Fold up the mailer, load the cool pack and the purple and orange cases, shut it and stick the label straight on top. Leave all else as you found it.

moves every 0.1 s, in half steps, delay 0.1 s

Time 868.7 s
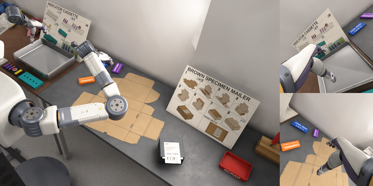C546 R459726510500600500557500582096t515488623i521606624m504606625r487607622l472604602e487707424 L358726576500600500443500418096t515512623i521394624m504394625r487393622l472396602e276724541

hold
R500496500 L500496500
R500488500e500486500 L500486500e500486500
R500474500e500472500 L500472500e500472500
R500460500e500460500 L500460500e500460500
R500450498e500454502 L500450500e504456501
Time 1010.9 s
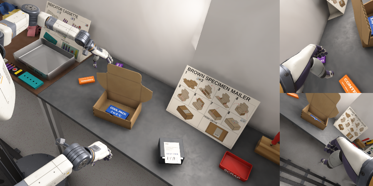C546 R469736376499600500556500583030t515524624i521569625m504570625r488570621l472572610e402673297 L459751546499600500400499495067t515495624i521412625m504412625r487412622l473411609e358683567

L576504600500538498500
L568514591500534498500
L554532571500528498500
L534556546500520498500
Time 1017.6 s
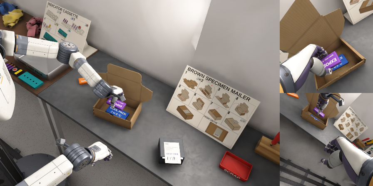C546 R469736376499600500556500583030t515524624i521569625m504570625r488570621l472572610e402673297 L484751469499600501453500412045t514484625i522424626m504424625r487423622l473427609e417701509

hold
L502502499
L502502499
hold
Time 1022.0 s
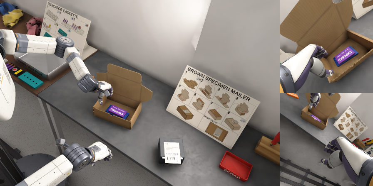C546 R469736376499600500556500583030t515524624i521569625m504570625r488570621l472572610e402673297 L466750477501600500444501417060t515491625i521416626m504416626r488415621l472413610e408703527

L383502574500532502500e399482613
L386502575500536502500e386474610
L396504577501544502500e370462606
L421504577500556502500e354446597
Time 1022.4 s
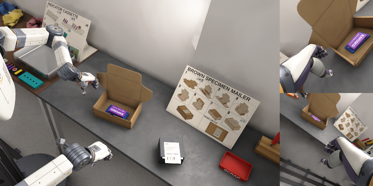C546 R469736376499600500556500583030t515524624i521569625m504570625r488570621l472572610e402673297 L443750491501600500427501431060t515491625i521416626m504416626r488415621l472413610e388700549

L445502571500562502500e354438581
L467500558500560502500e374440557
L482500547500554500500
L492502541500552500500
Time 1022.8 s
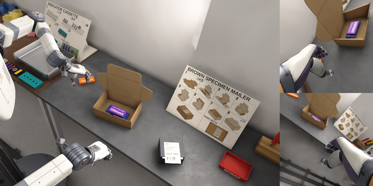C546 R469736377499600500556500583030t515524624i521569625m504570625r488570621l472572610e402673297 L430750505500600501406500465060t515491625i521416626m504416626r488415621l472413610e361689565

L495502544500554500500
L497502547500558502500
L500502548498560501500
L503502544498560500500
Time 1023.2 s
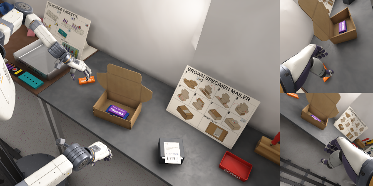C546 R469736376499600500556500583030t515524624i521569625m504570625r488570621l472572610e402673297 L428751514499600501400499502060t515491625i521416626m504416626r488415621l472413610e345681569

L506502543498558500500
L506502541500558500500
L506500543500556498500
L504502542500558498500
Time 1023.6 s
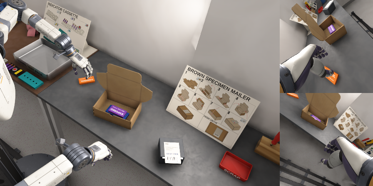C546 R469736376499600500556500583030t515524624i521569625m504570625r488570621l472572610e402673297 L429751522499600501409499542060t515491625i521416626m504416626r488415621l472413610e339677569

L506502543500560500500
L506504541500562500500
L505506538498560500500
L503512536498556500500
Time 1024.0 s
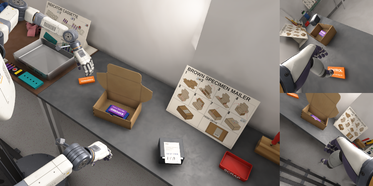C546 R469736376499600500556500583030t515524624i521569625m504570625r488570621l472572610e402673297 L430751531500600501433499574060t515491625i521416626m504416626r488415621l472413610e341677569

L503522536500554500500e544514497
L502542532500548500500e553514495
L503568519500530500500e545524493
L500574508
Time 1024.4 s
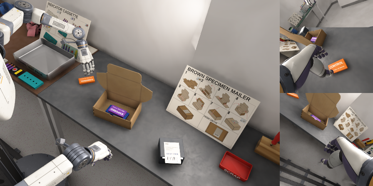C546 R469736376499600500556500583030t515524624i521569625m504570625r488570621l472572610e402673297 L431756538500600500464500593060t515491625i521416626m504416626r488415621l472413610e349680569

L500548502502504500500
L500514502
hold
hold
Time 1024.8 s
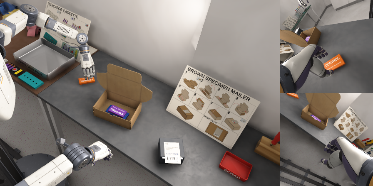C546 R469736376499600500556500583030t515524624i521569625m504570625r488570621l472572610e402673297 L431766539500600500470500595060t515491625i521416626m504416626r488415621l472413610e353684568

L496526499500496500500t500504500i500496500m500496500r500496500l500497499
L494552500498494501500l500496499
L492562500
L498552500500498500500
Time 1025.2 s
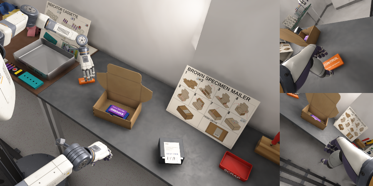C546 R469736376499600500556500583030t515524624i521569625m504570625r488570621l472572610e402673297 L430770539500600500468500595065t515493625i521413626m504413626r488412621l472411609e354686567

L500532498
hold
hold
hold
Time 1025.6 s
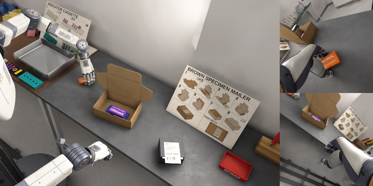C546 R469736376499600500556500583030t515524624i521569625m504570625r488570621l472572610e402673297 L430778539500600500467500594067t515494625i521412626m504412626r488411621l472409609e355689567

Lt500490500i500509500m500512500r500512500l500513501
Lt500489500
Li500509500m500512500r500512500l500511500
Lt500497499i500505499r500505500l500502499
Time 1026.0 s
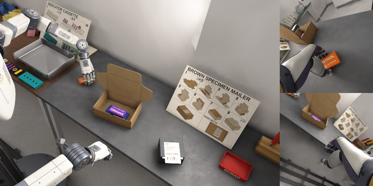C546 R469736376499600500556500583030t515524624i521569625m504570625r488570621l472572610e402673297 L430778539500600500467500594050t515486625i521420626m504422626r488422621l472421610e355689567

Lt500497499m500502499r500505500l500503500
Lt501484497i500508498m501504498r500501500
Lt502472494i500513498m501506498r500502500
Lt502469493i500514498m501507498r500503499
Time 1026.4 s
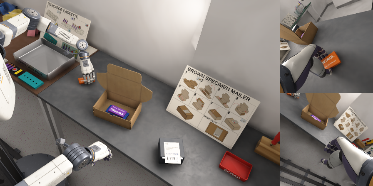C546 R469736376499600500556500583030t515524624i521569625m504570625r488570621l472572610e402673297 L430778539500600500467500594046t516485624i521424625m504424625r488424622l472425610e355689567

Lt501469492i499517497m500510498l500503500
Lt501471493m500511498
Lt500474494i500516497m500510498
Lt500477495i500513498m500509498r500503500
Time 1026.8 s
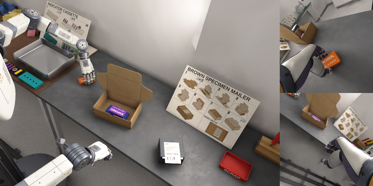C546 R469736376499600500556500583030t515524624i521569625m504570625r488570621l472572610e402673297 L430778539500600500467500594044t516483624i520424625m504424625r488425621l472428610e355689567

Lt499481496i500511498m500507498r500502500
Lt499485498i500509499m500506499
L500478500t498487498i500507499m501505499
L500436500t498488498
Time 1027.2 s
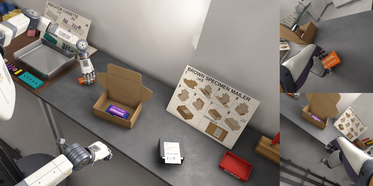C546 R469736376499600500556500583030t515524624i521569625m504570625r488570621l472572610e402673297 L430777539500600500467500594045t516484624i521424625m503424626r487424621l472428610e355689567

L500404500500498500500t499488498i500506499r500501500e474456512
L499396496500492500500t499487498i500507499m500505499
L498410485500480500500t500484498i500508499
L498432475500466500500t500482498m500506499r501502500
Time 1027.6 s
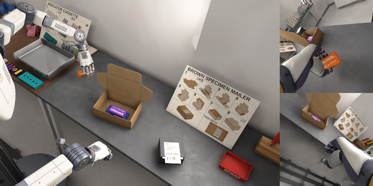C546 R469736376499600500556500583030t515524624i521569625m504570625r488570621l472572610e402673297 L430759539500600500463500593045t515485624i521425625m504424626r487424622l472428610e350682568

L500454469500456500500i500509499
L498472467500452500500t500482497
L497484462500448500500t500484497r500503499
L496490458500442500500t500486498i499508499
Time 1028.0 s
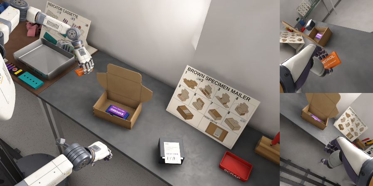C546 R469736376499600500556500583030t515524624i521569625m504570625r488570621l472572610e402673297 L429751532500600501438499578045t515484625i521424626m504424626r488424622l472428610e342677569

L497494456498440500500t500487498i499507499m500505499r500502499
L496498458498442500500t500487498i500506499
L498500458500444500500t500488498r500501500
L498500458500442500500
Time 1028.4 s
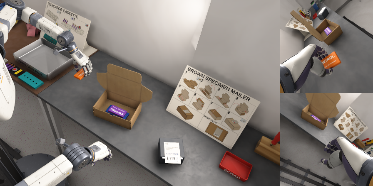C546 R469736376499600500556500583030t515524624i521569625m504570625r488570621l472572610e402673297 L428750524500600500412499548045t515485624i521424626m504424626r488424621l472428610e338676569

L499498456500438500500t501486498
L499498456500436500500t501485498i499507499
L501498455500436500500t501484498
L505500454500438498500m500505499
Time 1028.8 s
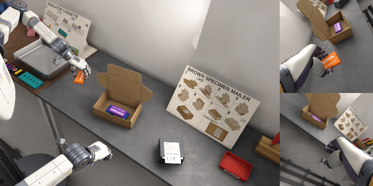C546 R469736376499600500556500583030t515524624i521569625m504570625r488570621l472572610e402673297 L428750515499600500400499508045t515485624i521425626m504424626r488424621l472428610e341679569

L509498455500440498500r500502500
L513498458500446498500t500485498e590538479
L515500458500450500500
L527502451500446502500
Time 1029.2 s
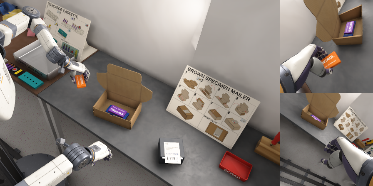C546 R469736376499600500556500583030t515524624i521569625m504570625r488570621l472572610e402673297 L430749506500600500405500469045t515485624i520424626m504424626r488424622l472428610e356687567

L545502437500436502500
L572502427502440500500t500487498
L595502425502452500500e641544397
L611504427501464502500e625526395
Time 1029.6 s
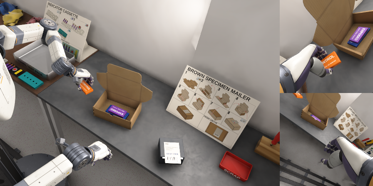C546 R469736376499600500556501583030t515524624i521569625m504570625r488570621l472572610e402673297 L440750494500600500425500434045t515485624i520424626m504424626r488424622l472428610e381697555

L618502431500470502500e609514393
L622502432500472500500e596508390
L622502434500474498500e585502385
L622502432500476498500e576496379
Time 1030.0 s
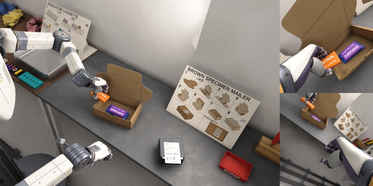C546 R469736376499600500556500583030t515524624i521569625m504570625r488570621l472572610e402673297 L464750480499600500441499419045t515485624i520424626m504424626r488424622l472428610e404701534

L622502434500476498500e569488373
L588502452500482500500
L541500477
hold
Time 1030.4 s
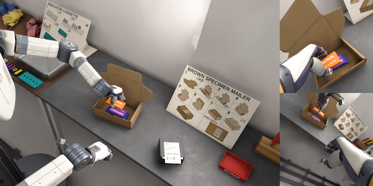C546 R469736376499600500556500583030t515524624i521569625m504570625r488570621l472572610e402673297 L484751469498600500453499412045t515485624i520424626m504424626r488424622l472428610e417700510

hold
hold
L502502500500500498500
hold
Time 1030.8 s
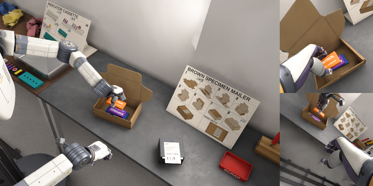C546 R469736377499600500556500583030t515524624i521569625m504570625r488570621l472572610e402673297 L485751469499600500453500412045t515485624i520424626m504424626r488424622l472428610e418699509

L503520511
L508546527
L507568529
L506574518
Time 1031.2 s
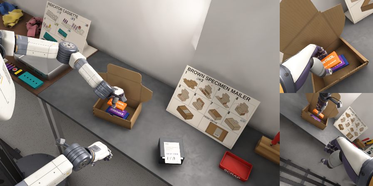C546 R469736376499600500556500583030t515524624i521569625m504570625r488570621l472572610e402673297 L486757472500600500453500412045t515485624i520424626m504424626r488424622l472428610e417701510

L500564506
L500544500
L500522498
L500508500
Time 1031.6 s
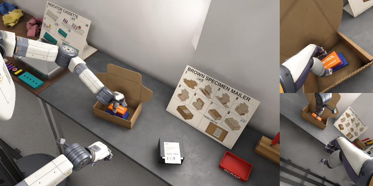C546 R469736376499600500556500583030t515524624i521569625m504570625r488570621l472572610e402673297 L486768474500600500453500412045t515485624i520424626m504424626r488424622l472428610e415707509

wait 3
Lt499491499i500505499m500503499
Lt500498500i500501500m500501500r500501500
Lt500502500i500498500m500498500r500498500l500498500
Lt500503500i500496500m500496500r500496500l500496500
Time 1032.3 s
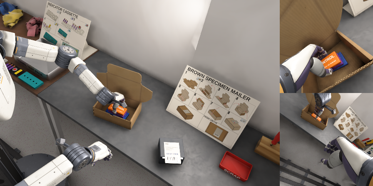C546 R469736376499600500556500583030t515524624i521569625m504570625r488570621l472572610e402673297 L486768474500600500453500412046t515485624i520424625m504424626r488424622l472428610e414707508

Lt500506500i500493500m500492500r500493500l500490500
Li500493500m500493500r500493500l501490500
Lt500502500i500496500
Ll500495499
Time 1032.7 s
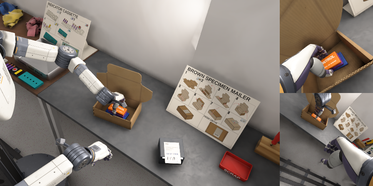C546 R469736376499600500556500583030t515524624i521569625m504570625r488570621l472572610e402673297 L486768474500600500453500412058t515491625i520418626m503417626r488418622l472419610e414707508

hold
hold
L500490500l500499500
L496456499m501500499e507478514
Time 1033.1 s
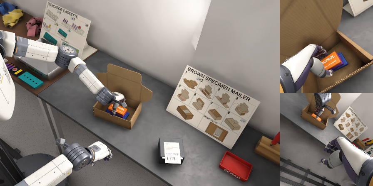C546 R469736376499600500556500583030t515524624i521569625m504570625r488570621l472572610e402673297 L486768474500600500453500412059t515491624i521416626m503416626r488416622l472414609e414707508

L486426497500502500500e508466525
L459414492500506500500e500468539
L433422487500512502500
L422440491500528502500
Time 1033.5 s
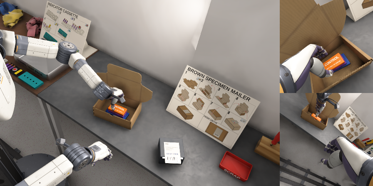C546 R469736376499600500556500583030t515524624i521569625m504570625r488570621l472572610e402673297 L483757473500600500452500413059t515490624i521416626m504416625r488416622l473414609e415702513

L420458497500544502500
L421474501500558500500
L419478502500564500500e456478586
L419480504500566502500e449474586
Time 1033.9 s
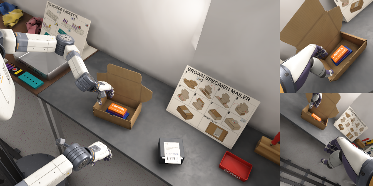C546 R469736376499600500556500583030t515524624i521569625m504570625r488570621l472572610e402673297 L467747471500600500430500429059t515490624i521416626m504416625r488416622l473414609e409700527

L427480504500560502500e450476574
L454490501500536502500e468486544
hold
L500500498500502502500
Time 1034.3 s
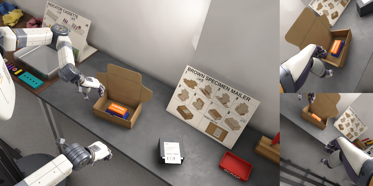C546 R469736377499600500556500583030t515524624i521569625m504570625r488570621l472572610e402673297 L453743472501600500408501460059t515490624i521416626m504416625r488416622l473414609e401696540

hold
hold
B502498502
B505493507
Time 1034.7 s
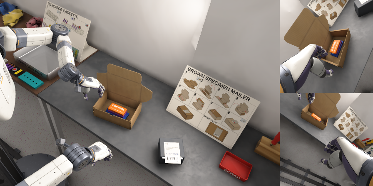C546 R469736376499600500556500583030t515524624i521569625m504570625r488570621l472572610e402673297 L453743472500600500408500461059t515490624i521416626m504416625r488416622l473414609e401695541

B510487514
B516481521
B521474527
B524468533
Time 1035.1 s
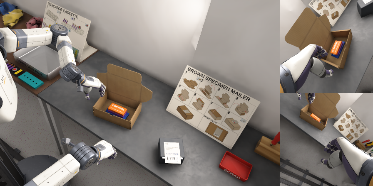C546 R476735378500600500553500585030t515524624i521569625m504570625r488570621l472572610e412673295 L456743473500600500410500457059t515490624i521416626m504416625r488416622l473414609e401695539

B527463538
B530458542
B531452546
B531447549
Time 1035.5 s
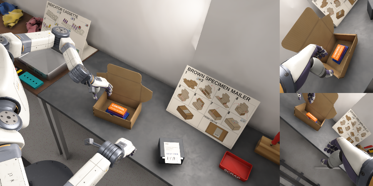C546 R497736382499600500543500590030t515524624i521569625m504570625r488570621l472572610e443673293 L466743474500600500415500447059t515490624i521416626m504416625r488416622l473414609e404695533

B532442552
B531439554
B528437555
B526436555
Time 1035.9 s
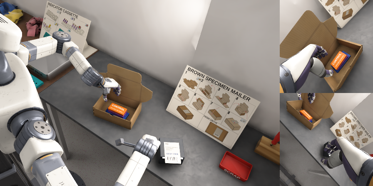C546 R523736387499600500528500596030t515524624i521569625m504570625r488570621l472572610e484673290 L479743473500600500424500435059t515490624i521416626m504416625r488416622l473414609e408695522

B523436554
B519438552
B516439551
B512443547
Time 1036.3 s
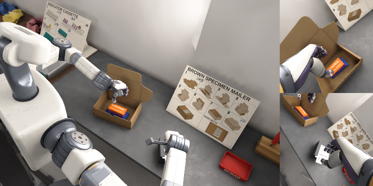C546 R547736393499600500512500599030t515524624i521569625m504570625r488570621l472572610e525673291 L489743470500600500436500423059t515490624i521416626m504416625r488416622l473414609e411695507

B509447544
B507453539
B505459534
B502466528
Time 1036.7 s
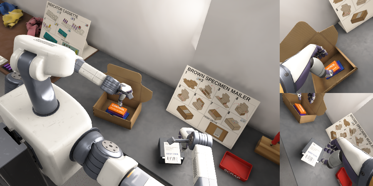C546 R564736397499600500498500600030t515524624i521569625m504570625r488570621l472572610e555673294 L496743466500600500447500415059t515490624i521416626m504416625r488416622l473414609e413695492

B501473522
B501481516
B500489509
hold
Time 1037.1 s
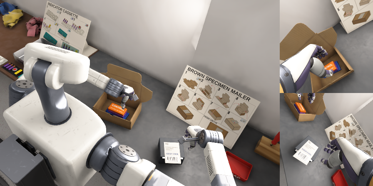C546 R571736399499600500491500600030t515524624i521569625m504570625r488570621l472572610e570673296 L499743463500600500454500411059t515490624i521416626m504416625r488416622l473414609e414695483

hold
R472502545502506517500t500503500i500498500m500498500r500499500l500498500 L473514516500524500500t500498500i500502500m500502500r500502500l500503500
R451506587501512535500t500505500i500496500m500495500r500496500l500495500 L451528531500546500500t500488500i500512500m500512500r500512500l500513500
R438508614501514544500i500496500 L436538542500558500500
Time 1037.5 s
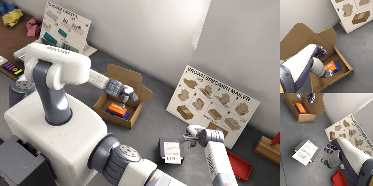C546 R570736402496600500492500600029t515525625i521569625m504569625r488569621l472572610e572675298 L497744464500600500450500414059t515490624i521417626m504416625r488416622l473414609e411695483

R436506614501514544500t500508498i500497499m500498499r500496500 L436538542499558498500t500489500i500512500m500512500r500512500l500512500
R435506612503514544500t500501500i500499500m499500500 L444544533499550498500t500490500m500511500r500507500l500505500
R436508608503516544500t500508498i500496499m500498499 L457552522500540498500t500491500i500506500m500504500r500505500l500505500e427488488
R438510608503516546500t501513496i500493498m500496499e503554596 L476564513500522500500t500496500i501505500m500505500r500505500l500504500
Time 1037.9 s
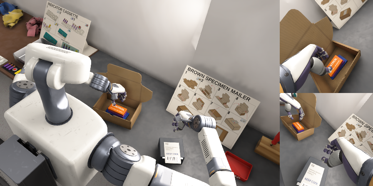C546 R556737425466594503502498600018t515532624i521564625m504565625r488565621l472567610e577689317 L485752472500600500421500439032t515477625i520430626m504431625r488430622l472429609e387692482

R439510611503516544500t500498500i500501500m500501500 L492570506500508500500i500502500m499500500
R439510611503516544500i500503501m500501501 L500562502t501494498i500505499m500503500
R442510609504514542500t499490503 L498544500t500499500i500502500m499500500
R461508606504510532500 L499522498t500493499i500505499m500502500
